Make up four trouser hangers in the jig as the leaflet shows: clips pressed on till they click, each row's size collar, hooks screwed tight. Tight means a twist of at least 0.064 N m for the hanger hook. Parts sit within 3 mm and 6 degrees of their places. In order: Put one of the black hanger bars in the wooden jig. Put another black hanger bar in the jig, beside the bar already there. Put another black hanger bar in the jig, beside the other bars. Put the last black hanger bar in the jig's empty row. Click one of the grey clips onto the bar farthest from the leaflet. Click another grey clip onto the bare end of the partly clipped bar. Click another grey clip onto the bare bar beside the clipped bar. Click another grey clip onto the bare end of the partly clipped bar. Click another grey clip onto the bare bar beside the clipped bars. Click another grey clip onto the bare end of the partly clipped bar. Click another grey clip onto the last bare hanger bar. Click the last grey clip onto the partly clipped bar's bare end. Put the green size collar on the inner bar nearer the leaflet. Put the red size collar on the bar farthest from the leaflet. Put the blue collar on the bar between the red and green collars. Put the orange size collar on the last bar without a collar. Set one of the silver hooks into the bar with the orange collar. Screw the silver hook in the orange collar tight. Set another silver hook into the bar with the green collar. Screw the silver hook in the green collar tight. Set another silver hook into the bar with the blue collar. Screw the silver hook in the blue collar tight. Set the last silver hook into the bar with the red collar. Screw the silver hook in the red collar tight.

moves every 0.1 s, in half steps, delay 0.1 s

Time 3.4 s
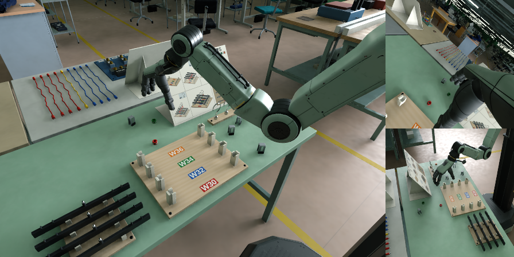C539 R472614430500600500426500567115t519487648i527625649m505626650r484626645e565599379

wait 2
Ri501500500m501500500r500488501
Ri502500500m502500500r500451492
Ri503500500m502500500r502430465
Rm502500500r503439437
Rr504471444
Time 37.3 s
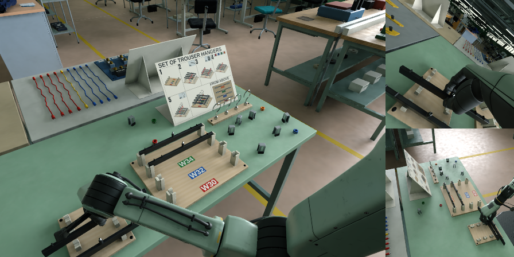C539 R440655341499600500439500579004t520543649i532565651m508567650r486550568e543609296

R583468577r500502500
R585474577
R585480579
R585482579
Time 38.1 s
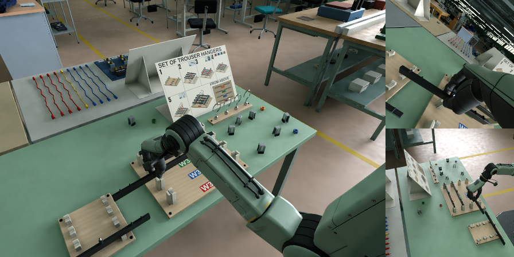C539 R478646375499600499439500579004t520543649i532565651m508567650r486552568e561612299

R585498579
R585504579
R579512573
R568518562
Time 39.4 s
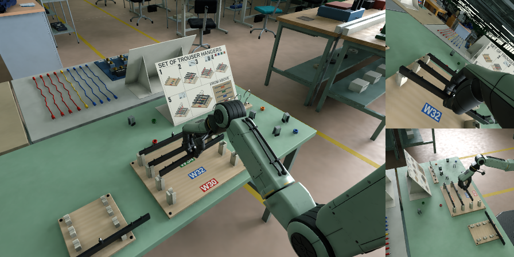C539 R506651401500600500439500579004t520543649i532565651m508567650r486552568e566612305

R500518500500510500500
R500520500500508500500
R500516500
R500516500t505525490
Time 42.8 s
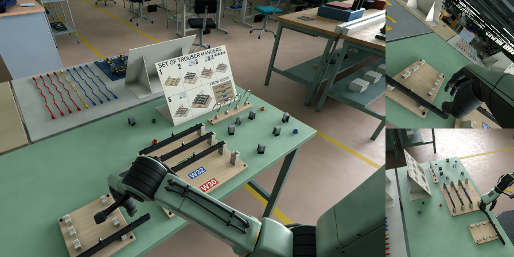C539 R456649341500600500440500580027t519534649i531579650m508579649r486548579e558612294

R433508420
R450504440
R469502463
R487502484
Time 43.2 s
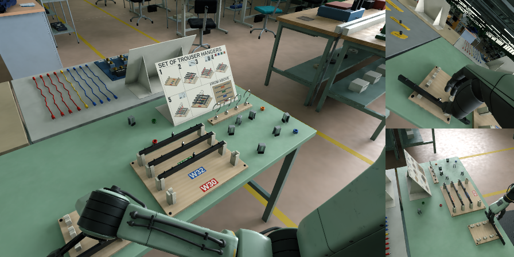C539 R443651326500600500440500580027t519534649i531579650m508579649r486548579e549611292

hold
hold
hold
hold
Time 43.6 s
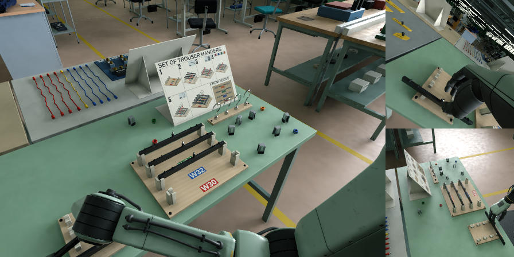C539 R442651324500600500440500580027t519534649i531579650m508579649r486548579e547610291

hold
hold
R502498500
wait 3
R498526506502498500500t500503500i499496500m500497500
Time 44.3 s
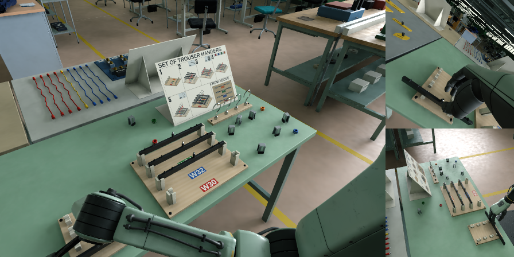C539 R442651324500600500440500580027t519534649i531579650m508579649r486548579e548610291

R496552510t500505500i499494500m500496500
R498566508i500494500
R500564504500500500500t500504500i500494499m500496500
R502550502t500504500i500494499m500496500
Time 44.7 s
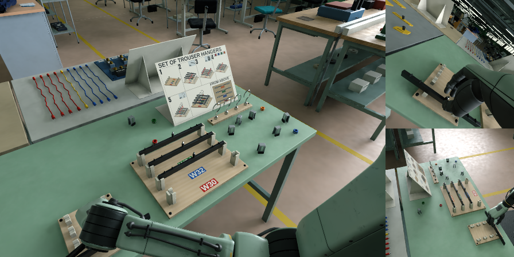C539 R442662326500600500439500580017t520538649i531573650m508575649r486548579e548610292

R500530500t500504500i500495500m500496500
R500514500t500504500i500496500m500496500
Rt500504500i500501500m500496500
Rt500499500m500496500
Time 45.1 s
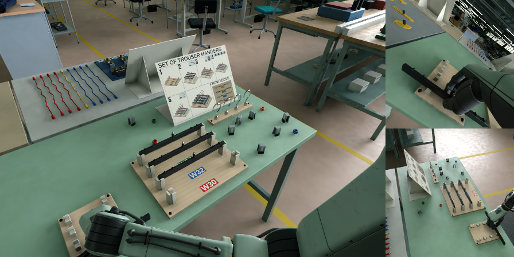C539 R441668326500600500439500580009t520542649i531568650m508570650r486548579e548610292

Rt500499500m500496500
Rt500506498i500497499m500499499
Rt501516495i499493498m500495497r500501497
Rt502525491i498489496m499491495r500500496
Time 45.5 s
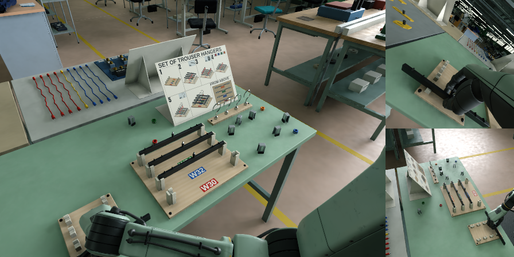C539 R441668326500600500439500580007t520542649i531569649m508568650r486548579e548610292

Rt503525491i497488496m499489495
Rt503523491r500500497
Rr500500497
R500496500i498488495r500500497
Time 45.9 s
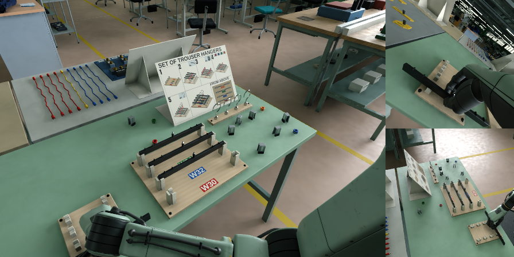C539 R442668326500600500439500580004t519545648i530568650m508568649r486549575e548610292

R500476500r500501497
R504454502r500501497
R521444517
R543444534r500501497
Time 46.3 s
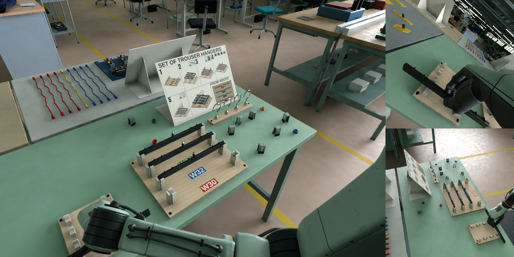C539 R442661327500600501439499580004t519545648i530568649m508568649r486549571e549611292

R566452552
R582460567
R589468573r500502498
R591474573
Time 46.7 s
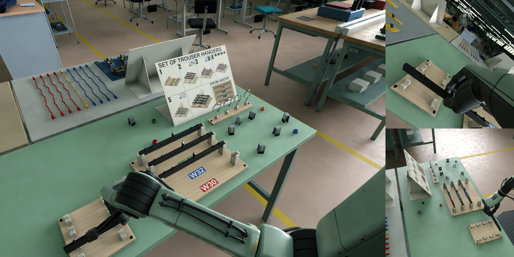C539 R458651339500600500439500580004t519545648i530568649m508568649r486550568e558613292

R591482573
R593486573
R593488573
R591490573
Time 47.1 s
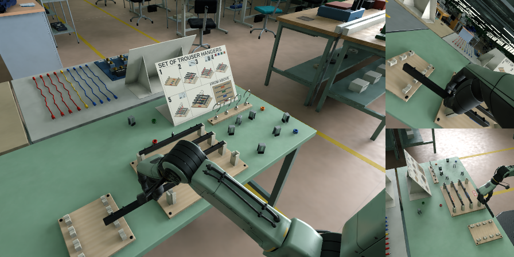C539 R479647355500600500439500579004t519545648i530568649m508568649r486552567e570614291

R589492573
R588496571
R586500571
R586504569
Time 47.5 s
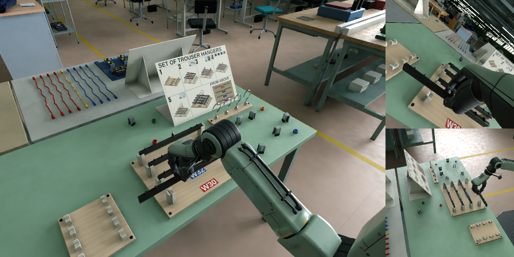C539 R498646371499600500439500579004t519545648i530568649m508568649r486552567e574614288

R582512565
R570518557
R547522538
R521524519
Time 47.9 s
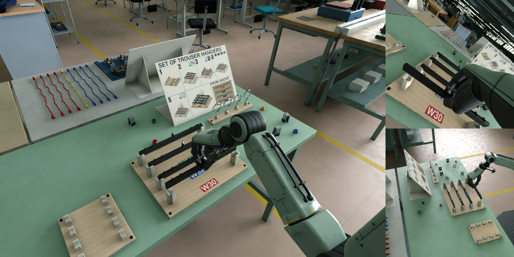C539 R515649385500600500439500579004t519545648i530568649m508568649r486552567e574614289

R508516506t502522492
hold
hold
hold
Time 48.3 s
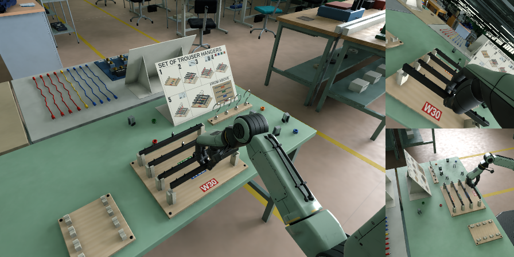C539 R517651386500600500439500580004t519545648i530568649m508568649r486552567e574614289

hold
R498514498
R496526498
R498528498
R500522500
